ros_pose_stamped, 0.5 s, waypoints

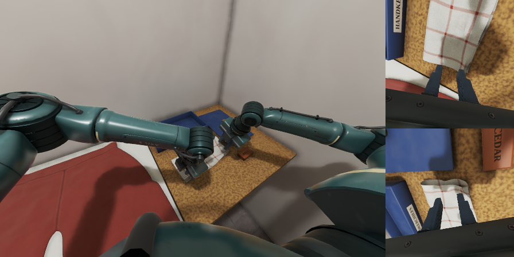R 444 -271 857, 34 12 -93, -88 -31 -36, 28. L 376 -77 860, 34 12 -93, -88 -31 -36, 28. Base. Head -17 40. Camera 110 -25 1271, 73 -22 -64, -29 -96 0
right_pose: {position: {x: 0.4445, y: -0.2709, z: 0.8570}, orientation: {x: -0.802, y: 0.568, z: -0.106, w: 0.149}}
right_gripper: {position: 0.0281}
left_pose: {position: {x: 0.3764, y: -0.0770, z: 0.8602}, orientation: {x: -0.802, y: 0.568, z: -0.106, w: 0.151}}
left_gripper: {position: 0.0281}
base: {forward: 0.0000, left: 0.0000, turn_left: 0.000}
head: {pan: -0.297, tilt: 0.698}

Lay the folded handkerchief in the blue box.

right_pose: {position: {x: 0.5200, y: -0.2414, z: 0.8642}, orientation: {x: -0.818, y: 0.576, z: 0.002, w: -0.001}}
left_pose: {position: {x: 0.4538, y: -0.0525, z: 0.8653}, orientation: {x: -0.817, y: 0.576, z: -0.002, w: 0.005}}
base: {forward: 0.0001, left: 0.0001, turn_left: 0.000}
head: {pan: -0.299, tilt: 0.699}
